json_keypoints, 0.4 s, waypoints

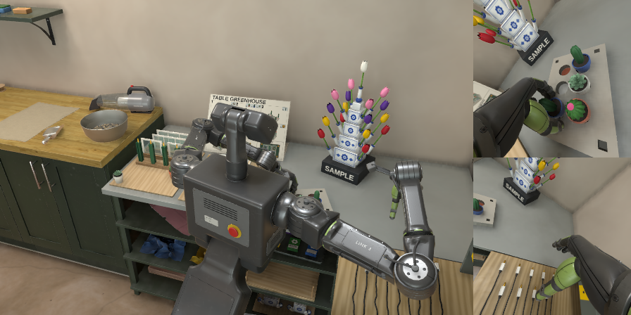R 333 -419 254, 0 0 -100, 100 0 0, 96, tips 15 -12 123, 21 106 124, 4 106 125, -13 107 122, -28 104 102. L 446 29 54, 0 0 -100, -93 35 0, 57, tips 15 -10 124, 24 -83 125, 6 -83 125, -10 -41 62, -22 -40 55. Base. Camera -782 -531 1065, 71 47 -53, 54 -84 -1
{"right": {"points": [333.2, -419.1, 374.1, 275.0, -419.1, 254.2, 391.0, -419.1, 254.0], "thumb": [15.0, -12.0, 123.1], "index": [21.1, 105.6, 124.2], "middle": [4.0, 106.3, 125.3], "ring": [-12.5, 106.7, 121.6], "little": [-28.1, 104.4, 102.2]}, "left": {"points": [446.2, 28.9, 173.6, 410.1, 42.5, 53.6, 482.3, 15.1, 53.6], "thumb": [14.7, -10.5, 124.3], "index": [23.8, -82.7, 125.3], "middle": [5.8, -82.8, 125.5], "ring": [-10.3, -40.6, 62.3], "little": [-22.2, -39.9, 55.1]}, "base": [0.0, 0.0, 0.000]}

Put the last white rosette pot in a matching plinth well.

{"right": {"points": [333.2, -419.1, 374.0, 275.0, -419.2, 254.1, 391.0, -419.2, 254.0]}, "left": {"points": [455.2, 68.1, 210.7, 419.1, 81.5, 90.7, 491.5, 54.7, 90.8], "thumb": [14.8, -9.9, 124.3], "index": [23.8, -83.0, 125.3], "middle": [5.8, -82.6, 125.5], "ring": [-10.3, -40.2, 66.4], "little": [-21.1, -39.7, 57.8]}, "base": [-0.1, 0.1, 0.000]}
